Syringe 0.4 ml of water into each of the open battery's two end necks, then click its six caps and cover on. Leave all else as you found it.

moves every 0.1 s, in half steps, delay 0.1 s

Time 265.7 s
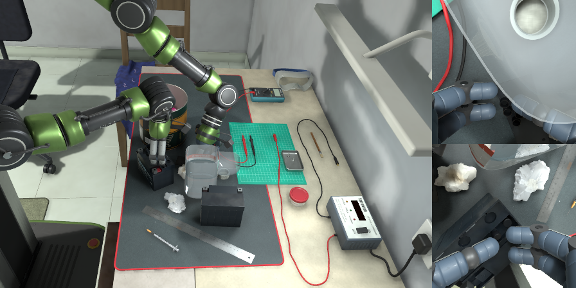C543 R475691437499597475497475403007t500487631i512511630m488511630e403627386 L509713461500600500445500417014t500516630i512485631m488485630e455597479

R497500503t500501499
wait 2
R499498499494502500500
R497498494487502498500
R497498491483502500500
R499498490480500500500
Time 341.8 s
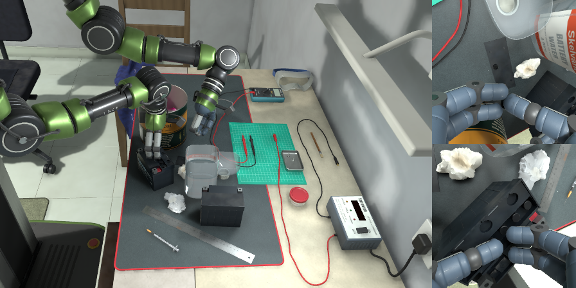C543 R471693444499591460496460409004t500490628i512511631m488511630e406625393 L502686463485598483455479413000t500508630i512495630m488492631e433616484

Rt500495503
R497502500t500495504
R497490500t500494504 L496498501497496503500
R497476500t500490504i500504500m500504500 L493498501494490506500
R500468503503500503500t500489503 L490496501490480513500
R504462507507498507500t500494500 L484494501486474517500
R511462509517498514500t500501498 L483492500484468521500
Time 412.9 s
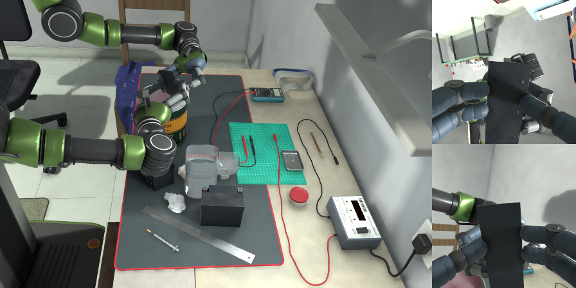C543 R482635454534474591588475460031t500476629i512523630m488524630e400612376 L483642455466526410588475460029t500524629i512478630m488478630e406611489

Rt500504498
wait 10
Lt500497499i500501500m500501500
Lt500500501i500501500m500501500
Lt500502500i500498500m500498500
Lt500503500i500497500m500497500
Lt500505500i500495500m500495500
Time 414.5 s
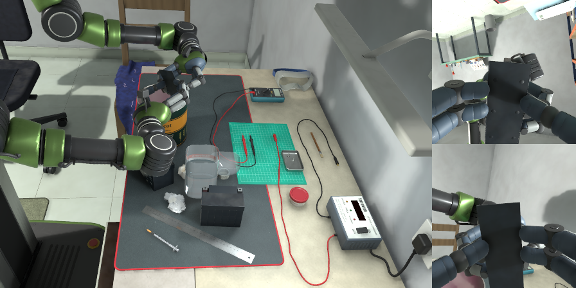C543 R482635454534474591588475460030t500476629i512523630m488523630e400612376 L483642455466526410588475460030t500525629i512477630m488477630e406611489

Lt500507500i500493500m500493500
hold
hold
Lt500501500m500498500
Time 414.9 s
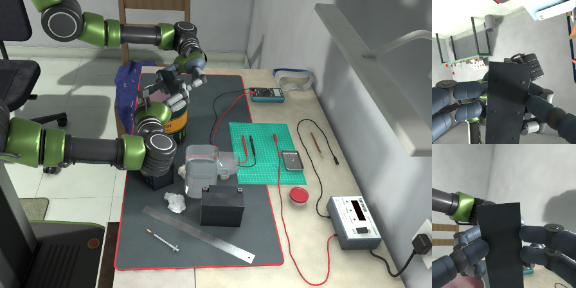C543 R482635454534474591588475460030t500476629i512523630m488523630e400612376 L483642455466526410588475460045t500532629i512470631m488470630e405611489

Li500499500
L501496510
L507492527
L513484545501500499500
L522472563506500497500
R494494506 L530462577516500493500
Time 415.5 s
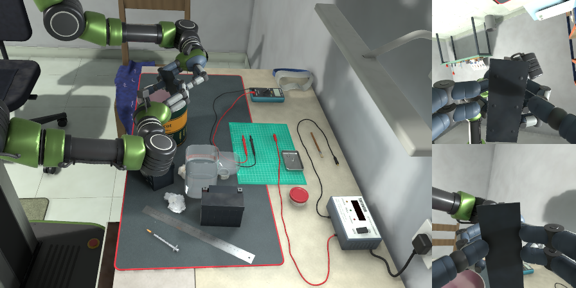C543 R482635454534474591588475460030t500476629i512523630m488523630e400612376 L484641458466526410588475460046t500532629i512469631m488469630e407611490

R491482508 L537454590527500488500
R484480515493498501500 L539468598536500485500
R477490522482490501500 L541498600541500485500
R468510531470484501500 L535526591538500485500
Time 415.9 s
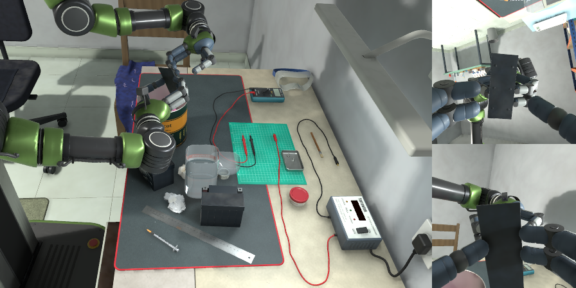C543 R481633455534475591588475460030t500476629i512523630m488523630e399612376 L490636471468538413587476457046t500532629i512469631m488469630e412609494

R463528536462480501500 L529540573531500489500
R457540539456478501500 L520536550521500493500
R456546537455480499500 L511522528513500496500
R456550532452480499500
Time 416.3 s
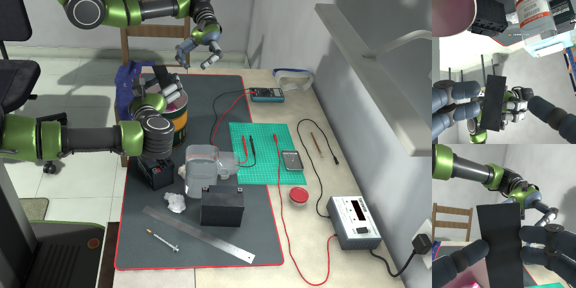C543 R476636460525492597592469474030t500476629i512523630m488523630e398613376 L495641483471555422585478453046t500532629i512469631m488469630e418606499

R456554526452482499500
R460554522452482496500 L497500503
R463556516452484496500
R469554511451486495500
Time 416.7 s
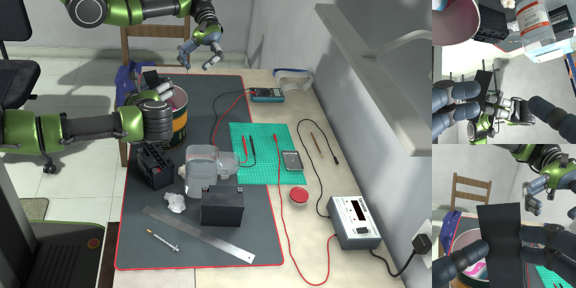C543 R469645464515517597593464492030t500476629i512523630m488523630e397613378 L496642485471557423585479452046t500532629i512469631m488469630e418606499

R472556505451488495500
R476556501451488492500
R480556494452490491500
R485556490451492489500
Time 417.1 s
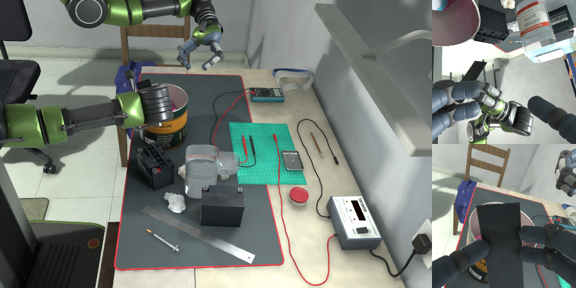C543 R465655465509542590592462509030t500476629i512523630m488523630e398612379 L496642485471557423585479452046t500532629i512469631m488469630e418606499

R489554486451494486500
R495552483451494486500
R497550480451496484500
R503548477452498482500
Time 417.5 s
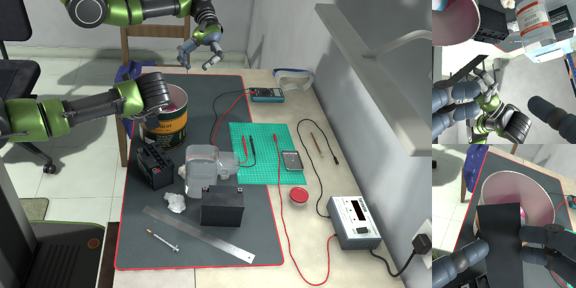C543 R463664463509563577589460523030t500476629i512523630m488523630e398612381 L496642485471557423585479452046t500532629i512469631m488469630e418606499

R507544473454500481500
R512540472454500478500
R516536471454500478500
R520530472454502475500
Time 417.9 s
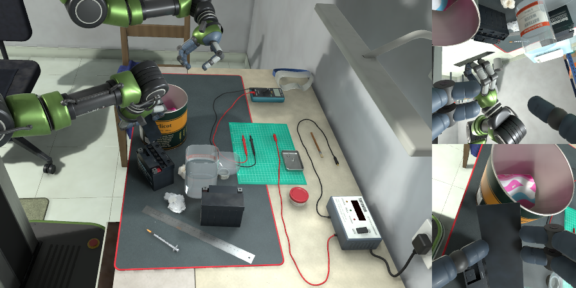C543 R464672458515580558584459534030t500476629i512523630m488523630e399612383 L496642485471557423585479452046t500532629i512469631m488469630e418606499

R525526471457504472500
R525524471458506471500
R524524474459506472500
R520528481462504484500
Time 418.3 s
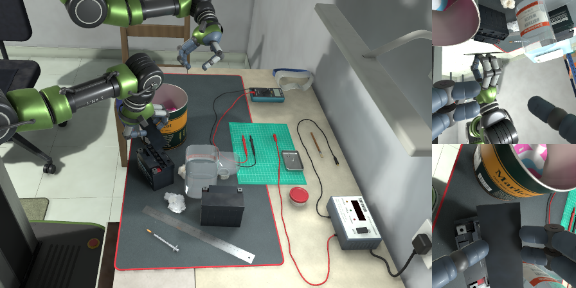C543 R468677453528588538579456543030t500476629i512523630m488523630e399611385 L496642485471557423585479452046t500532629i512469631m488469630e418606499

R517538489466502505500
R511544495470500524500
R507544499471500536500
R504538501472500541500
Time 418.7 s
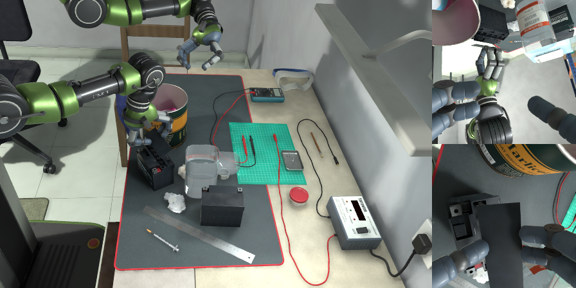C543 R472682450530593520579464550030t500476629i512523630m488523630e404609391 L496642485471557423585479452046t500532629i512469631m488469630e418606499

R503530503474500542500
R500524503477500536500
R499516501481500529500
R496508499487500521500
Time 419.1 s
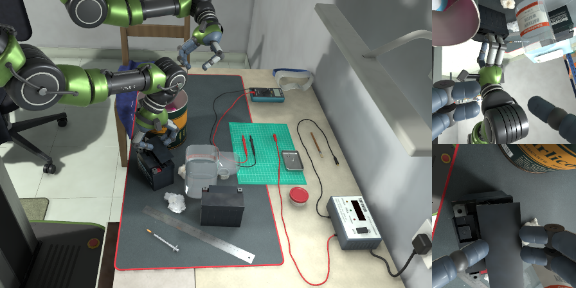C543 R472689450509599506584489554030t500476629i512523630m488523630e419600404 L496642485471557423585479452046t500532629i512469631m488469630e418606499

R496502499
hold
hold
R496498501
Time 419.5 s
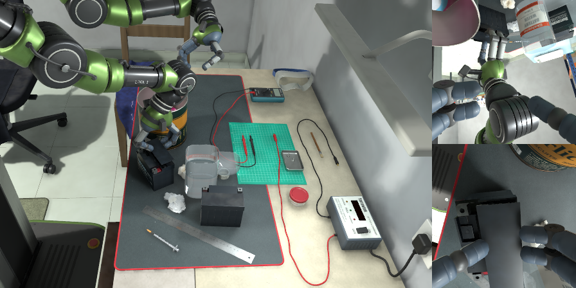C543 R472690449500600500584500554030t500476629i512523630m488523630e427593410 L496642485471557423585479452046t500532629i512469631m488469630e418606499

hold
hold
hold
hold
hold
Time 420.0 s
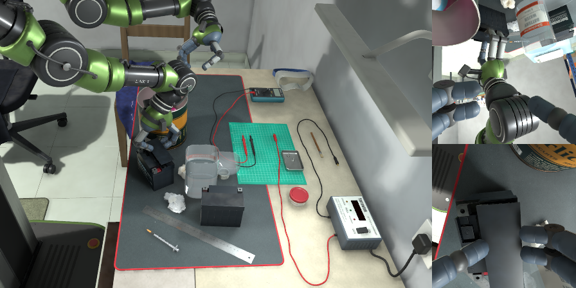C543 R472690449500600500584500554030t500476629i512523630m488523630e428593410 L496642485471557423585479452046t500532629i512469631m488469630e418606499

R494496500
R493496498
hold
hold
hold
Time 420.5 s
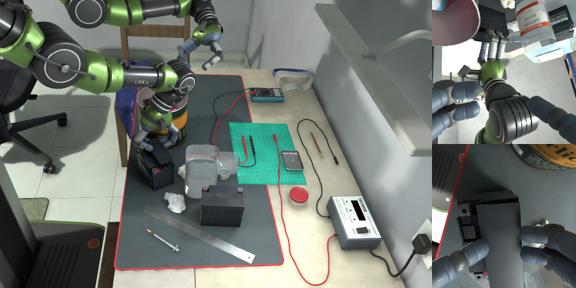C543 R472690449500600500584500554030t500476629i512523630m488523630e427593410 L496642485471557423585479452046t500532629i512469631m488469630e418606499

hold
R497506500499500501500
R497512500497500506500
R499516499
R496512499e573410552
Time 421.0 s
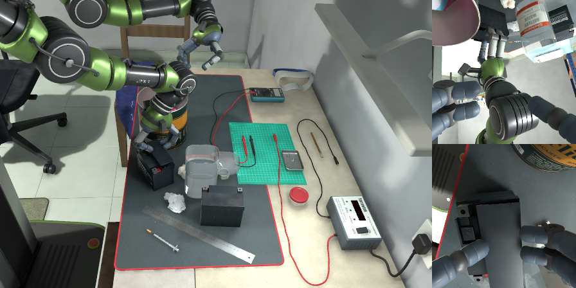C543 R472691449498600500584502554030t500476629i512523630m488523630e429591411 L496642485471557423585479452046t500532629i512469631m488469630e418606499

Re553428538
hold
hold
hold
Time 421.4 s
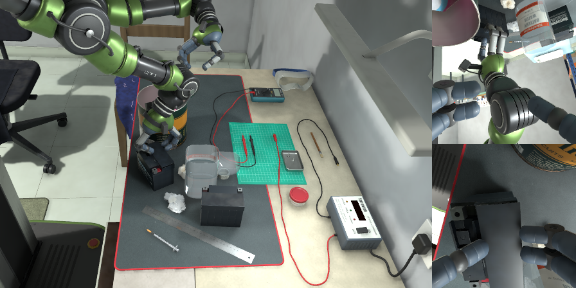C543 R472693449497600499584503554030t500476629i512523630m488523630e438580418 L496642485471557423585479452046t500532629i512469631m488469630e418606499

hold
hold
hold
hold
Re488524481 L497500503
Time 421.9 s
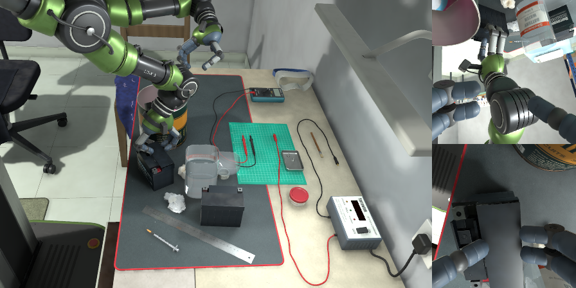C543 R472693449497600499584503554030t500476629i512523630m488523630e438579419 L496642485471557423585479452046t500532629i512469631m488469630e418606499

R492494494e476540473
Re471548470
R489494494
R490494496
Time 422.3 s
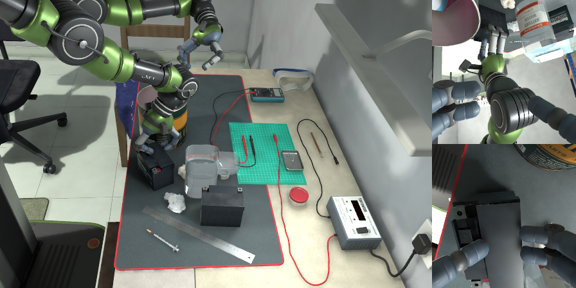C543 R472693449497600499584503554030t500476629i512523630m488523630e435584416 L496642485471557423585479452046t500532629i512469631m488469630e418606499

R492494497
hold
hold
hold
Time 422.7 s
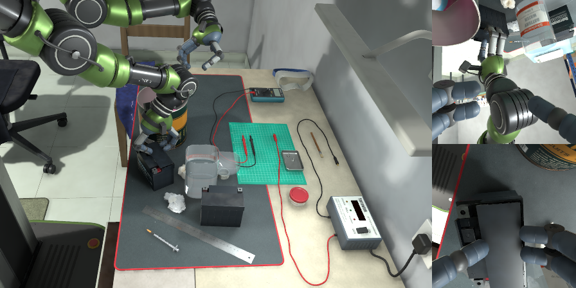C543 R471693449497600499584503554030t500476629i512523630m488523630e432588413 L496642485471557423585479452046t500532629i512469631m488469630e418606499

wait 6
R496496499501500501500
hold
hold
R494494500501500501500
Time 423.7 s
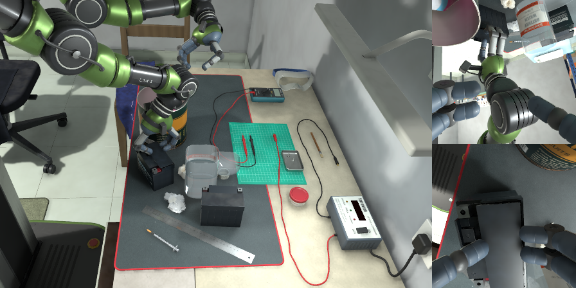C543 R471693448497600499584503554030t500476629i512523630m488523630e432588413 L496642485471557423585479452046t500532629i512469631m488469630e418606499

hold
hold
R494496497
hold
hold
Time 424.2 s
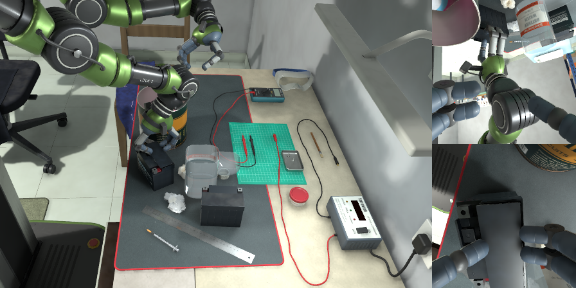C543 R471693449496600500584503554030t500476629i512523630m488523630e433587413 L496642485471557423585479452046t500532629i512469631m488469630e418606499

hold
R494496500
hold
R496496501
Rt500502499m500499500
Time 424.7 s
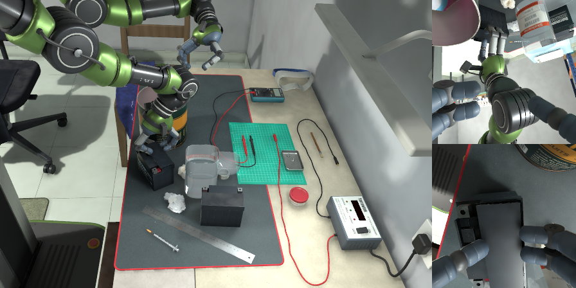C543 R471693449496600500584503554030t500476629i512523630m488523630e433587414 L496642485471557423585479452046t500532629i512469631m488469630e418606499

Rt500501500i500499500
Rt500499500i500501500m500501500
Rt500498500i500502500m500502500
Rt500496500i500504500m500504500
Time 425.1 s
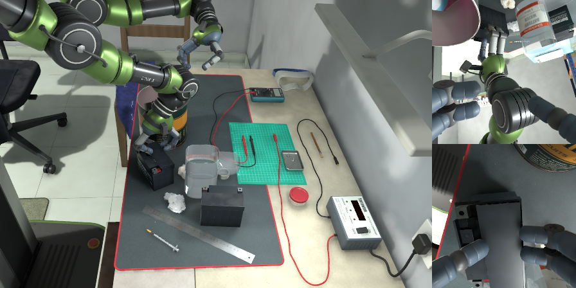C543 R472693449496600500584503554030t500476629i512523630m488523630e434586415 L496642485471557423585479452046t500532629i512469631m488469630e418606499

Rt500496500i500504500m500504500
hold
Rt500498500i500502500
hold
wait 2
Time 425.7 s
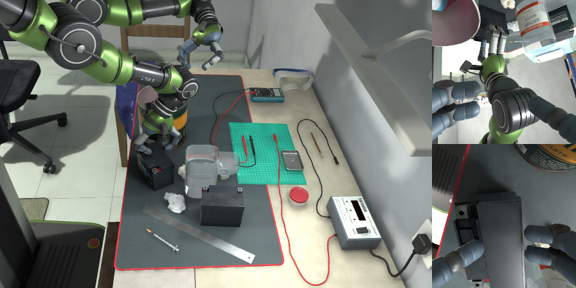C543 R472693449496600500584503554040t500471629i512528630m488527630e434586415 L496642485471557423585479452046t500532629i512469631m488469630e418606499

hold
hold
hold
R493494496
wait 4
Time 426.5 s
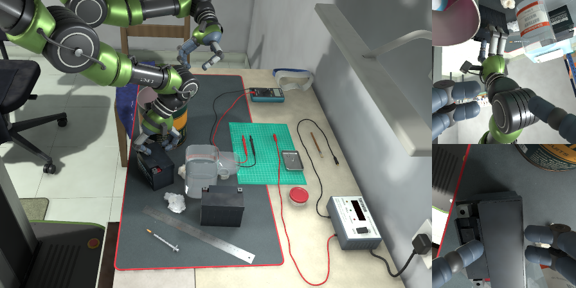C543 R472693448496600500584503554040t500471629i512528630m488527630e433587414 L496642485471557423585479452046t500532629i512469631m488469630e418606499

hold
R496490501500500497500
R496484501503500494500t500504500i500496500m500496500
R499478499509500486500t500511500i500488500m500488500
R501476496513500476500t500511500i500488500
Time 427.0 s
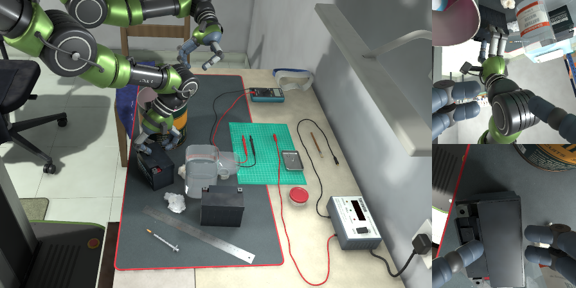C543 R472692449497600500584502554039t500472629i512527630m488527630e431590412 L496642485471557423585479452046t500532629i512469631m488469630e418606499

R506476494517500469500t500511500i500488500m500488500
R509480494520500464500t500501500i500499500m500499500
R509486494520500464500t500503499i500498499m500498499
R510492496519500465500t500502500i500499500m500499500
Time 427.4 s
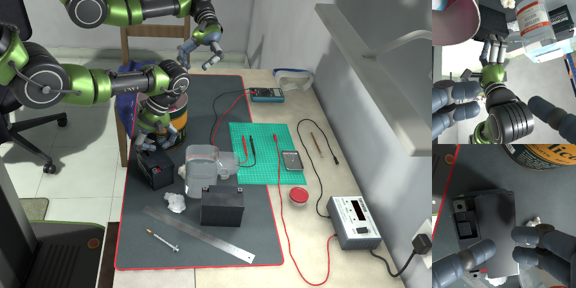C543 R473688448511599509583486554015t500483629i512515631m488515630e418602401 L496642485471557423585479452046t500532629i512469631m488469630e418606499

R507498499517500469500t500503499i500497499
R506502500513500473500t500503499i500497499m500497499
R503506500t500499500i500500501m500500501
R500508500504500490500t500501500i500499500m500499500
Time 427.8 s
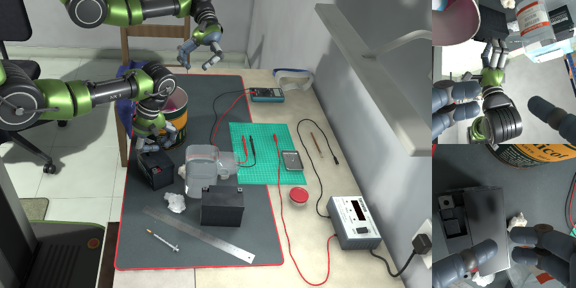C543 R475688448528594518579467551011t500485628i512514630m488514630e408608393 L496642485471557423585479452046t500532629i512469631m488469630e418606499

R499512501t500502502i500498501m500498501
R497512500t500500501i500499500m500499500
R499512501t500502499i500497499m500497499
R499510501t500501500i500499500m500499500
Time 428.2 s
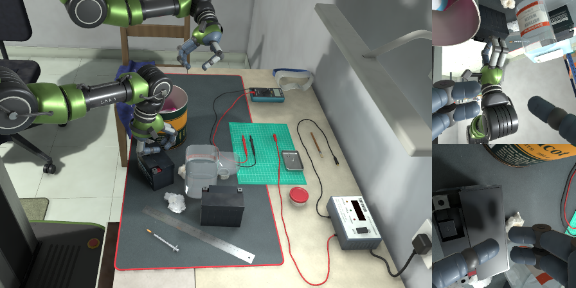C543 R476689447532593520578462551009t500487629i512512631m488512631e407609392 L496642485471557423585479452046t500532629i512469631m488469630e418606499

R499510501t500503499i500498499m500498499
R497510503t500500501i500500501m500500501
R496510501t500502499i500498499m500498499
R496512501t500500501i500500501m500500501
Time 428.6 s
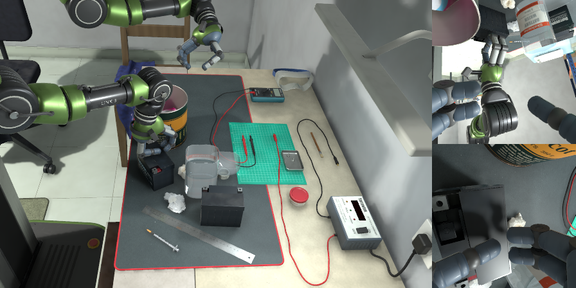C543 R476691447532593520578462550006t500488629i512511630m488511630e407608392 L496642485471557423585479452046t500532629i512469631m488469630e418606499

R499512501
R499512501t500499501
R499512501
R499514501
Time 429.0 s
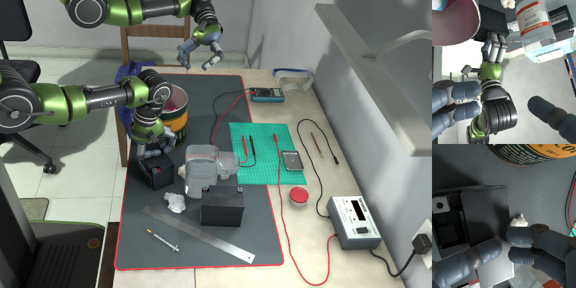C543 R475692447532593520578462551004t500490628i512511631m488511631e407608393 L496642485471557423585479452046t500532629i512469631m488469630e418606499

Rt500497503
Rt500496504
hold
Rt500494505
hold
Rt500493506
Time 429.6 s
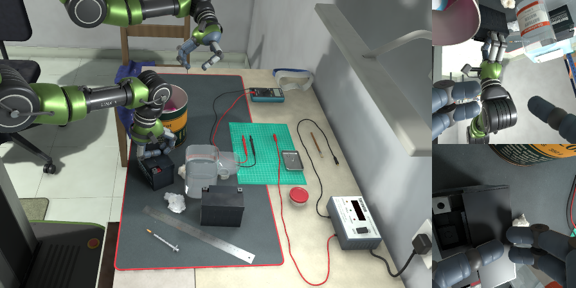C543 R475693447531593520578463551003t500491627i512511631m488511631e408608393 L496642485471557423585479452046t500532629i512469631m488469630e419606499

Rt500492507
hold
R500508503t500492507
R500496503503500497500
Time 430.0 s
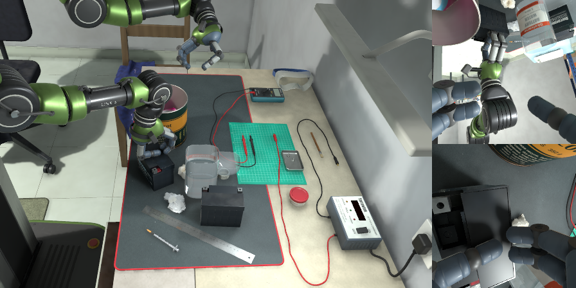C543 R475693447531593520578463551004t500490628i512511631m488511631e408608393 L496642485471557423585479452046t500532629i512469631m488469630e419606499

R497478500503500494500t500487506i500504500m500504500
R492458494506500492500t500477504i500512500m500512500
R482438484507500487500t500467500i500520500m500520500
R471414470510500485500t500471501i500521504m500521504
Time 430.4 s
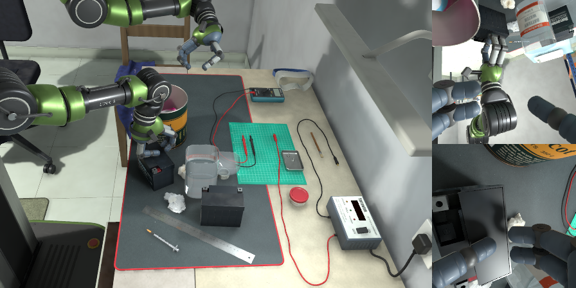C543 R476690447533592522577460550018t500479633i512515631m488515631e405609391 L496642485471557423585479452046t500532629i512469631m488469630e419606499

R460398456512500480500t500491501
R454390450513500479500t500504501
R453392448513500479500
R461408457512500480500t500505500
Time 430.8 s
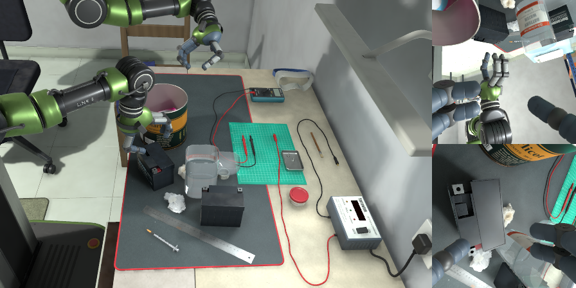C543 R471675442541587527573451547060t500458634i512535635m488534635e393613380 L496642485471557423585479452046t500532629i512469631m488469630e418606499

R471428467507502485500
R482456481504502490500
R489478491t500501500
hold
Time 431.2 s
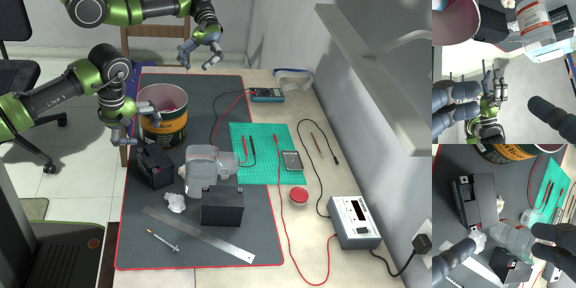C543 R466663436549581531568442544056t500463634i512535635m488535635e383614372 L496642485471557423585479452046t500532629i512469631m488469630e419606499

hold
hold
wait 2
R500500503
R501504504
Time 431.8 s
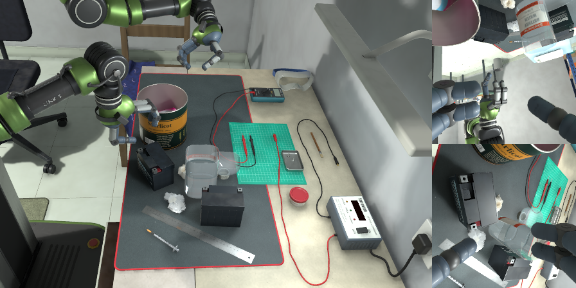C543 R465662435550581532568441544055t500463634i512535635m488535635e382614371 L496642485471557423585479452046t500532629i512469631m488469630e418606499

hold
hold
hold
hold
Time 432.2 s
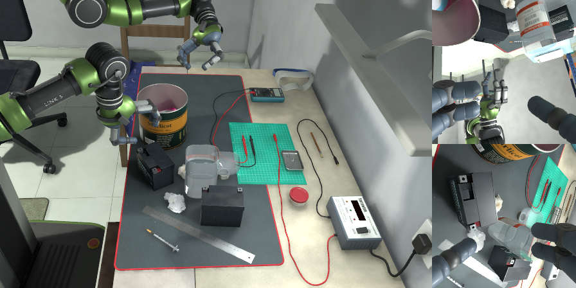C543 R466662435550581532568441544055t500463634i512535635m488535635e382614372 L496642485471557423585479452046t500532629i512469631m488469630e418606499

R497500503
hold
hold
hold
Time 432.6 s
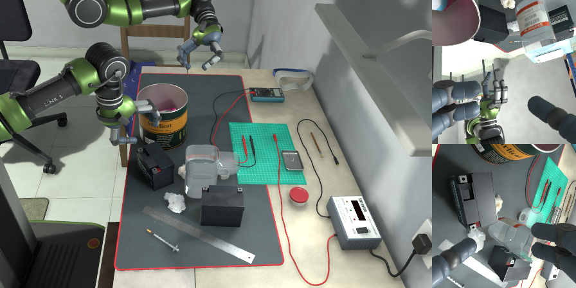C543 R466662435550581532568441544055t500463634i512535635m488535635e383614372 L496642485471557423585479452046t500532629i512469631m488469630e418606499

hold
hold
hold
hold
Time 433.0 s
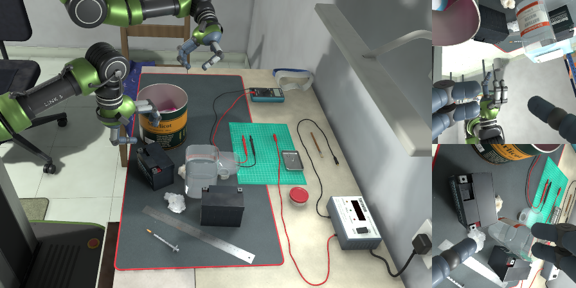C543 R466662435550581532568441544055t500463634i512535635m488535635e383614372 L496642485471557423585479452046t500532629i512469631m488469630e418606499

done
